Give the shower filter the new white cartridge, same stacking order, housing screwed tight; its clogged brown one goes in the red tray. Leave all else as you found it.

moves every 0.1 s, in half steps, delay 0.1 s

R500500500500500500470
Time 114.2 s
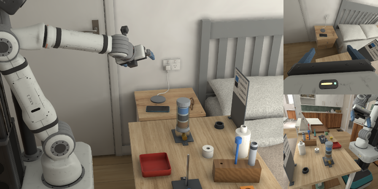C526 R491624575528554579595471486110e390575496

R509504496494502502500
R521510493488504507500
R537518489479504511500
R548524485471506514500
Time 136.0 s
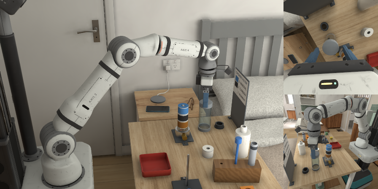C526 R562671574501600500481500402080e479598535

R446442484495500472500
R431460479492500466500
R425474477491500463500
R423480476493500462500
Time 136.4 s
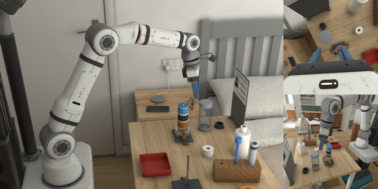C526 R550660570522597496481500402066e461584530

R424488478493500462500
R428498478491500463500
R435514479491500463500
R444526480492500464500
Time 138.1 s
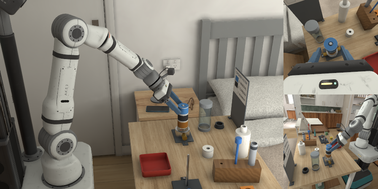C526 R534674560565575488482500402066e437574522

R524526496
R512512497
hold
hold
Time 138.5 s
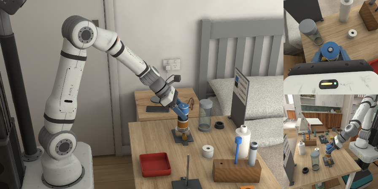C526 R540680559565575488482500402053e444576525

R498500501502500499485
hold
hold
hold
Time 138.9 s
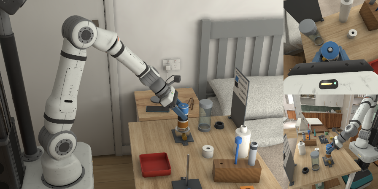C526 R539680559565575488482501402044e444576525

hold
hold
R500482500500500500494
R500464500
R500442500
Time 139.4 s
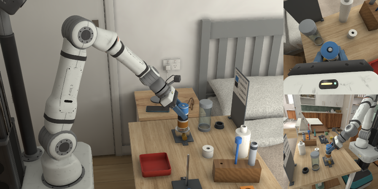C526 R540679559565575488482500402042e443576525

R500430500
R499422498
R494428502
R474454520499492498500
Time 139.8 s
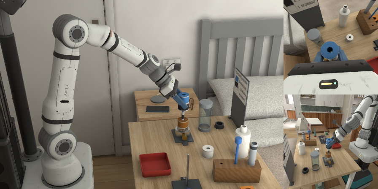C526 R539666559565575488482501402042e436574520

R448488537498484501500
R431520548500480500500
R426542550500482500500
R426556550500482500500
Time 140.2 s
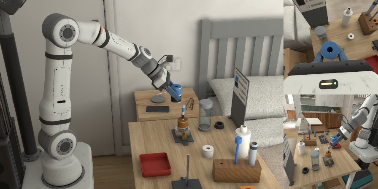C526 R530661566567574494491500400042e429572517

R429562549501482502500
R443576539501486502500
R457588531500490500500
R474596520
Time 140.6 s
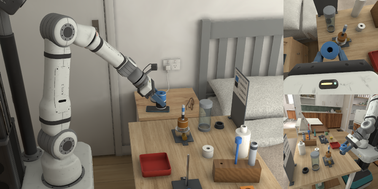C526 R516675575567574502503500400042e429572520

R485596511501498502500
R493578503
R496554502
R498526501
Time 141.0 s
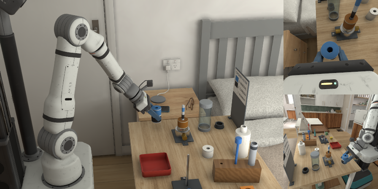C526 R512694578566575503505500400042e437576532

R500508500
hold
hold
hold
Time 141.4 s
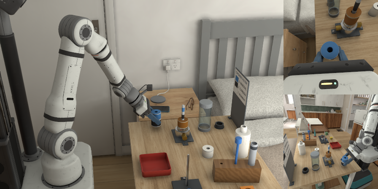C526 R511697578566575504505500400042e439577534

hold
R500508500
R500518500
R500524500
R500520500500500500512
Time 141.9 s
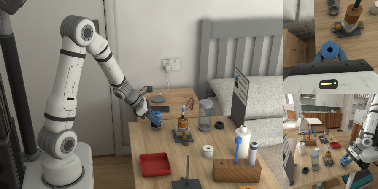C526 R512700578566575503505500400042e440578535

R500512500
R500504500
hold
hold
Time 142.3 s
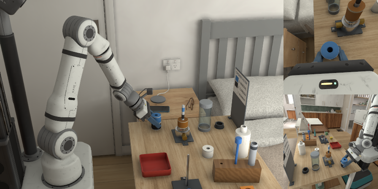C526 R512702578567575504505500400042e442579537

hold
hold
hold
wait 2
R484480498500500500508
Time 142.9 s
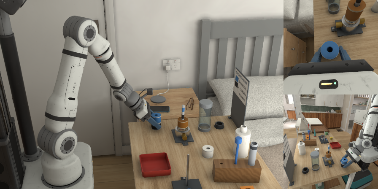C526 R511702578566575503505500400054e442579538

R468458496500500500512
R465434489500504500500
R482422477500508500500
R520426464500514500500
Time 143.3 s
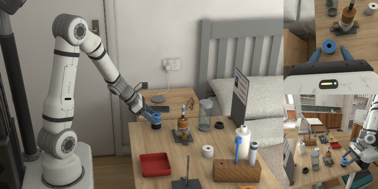C526 R506692576567575502503500400066e435576531

R556438453500520500500
R577448451501522502500
R579454450501522502500
R569470456500518500500
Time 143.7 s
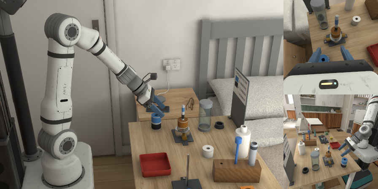C526 R518679567566575494490501401066e431573521

R559492469498512501500
R538504482498506501500
R518510492
R506506500
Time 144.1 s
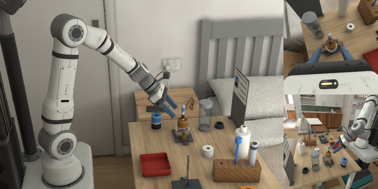C526 R528678561564576488482500402066e435574522

hold
R500500500
hold
R502504499
R514518498
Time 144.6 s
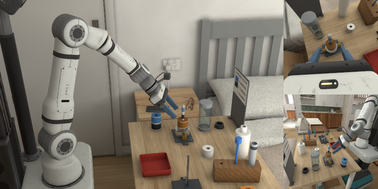C526 R529678561564576488482500402066e436574522

R528534495
R538542493
R537542491499502498487
R530536494
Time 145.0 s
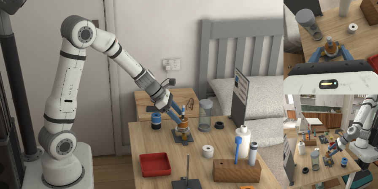C526 R535685560564576488482500402066e443576526

R522526495
R512512497
hold
hold
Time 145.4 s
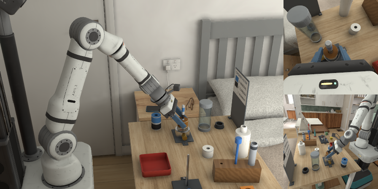C526 R539690559565575487481500402053e449579529

R498498501500500500484
hold
R500500500
hold
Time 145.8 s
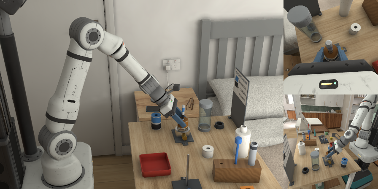C526 R539690559565575487481500402042e449579529

hold
R500500500500500500495
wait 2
R500484500
R500464500
R500440500
